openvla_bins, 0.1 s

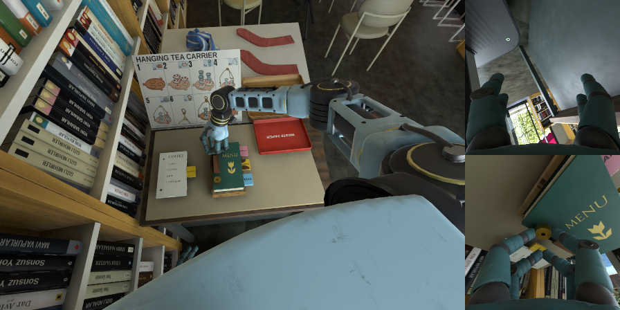R -78 -21 761, -25 68 69, 72 61 -34, 19, tips 19 -17 131, 19 19 131, -19 6 127, -19 -6 127. L -137 427 770, 52 -14 84, -30 -95 2, 112, tips 19 66 131, 19 -66 131, -19 -66 131, -19 66 131. Base. Head -27 60. Camera 1530, 0 -50 -87

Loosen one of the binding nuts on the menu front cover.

128 128 127 128 130 130 12 128 122 130 128 136 132 128 131 130 128 125 130 128 128 128 128 128 128 255 128 128 128 128 128 128 128 128 128 128 128 128 128 128 128 128 128
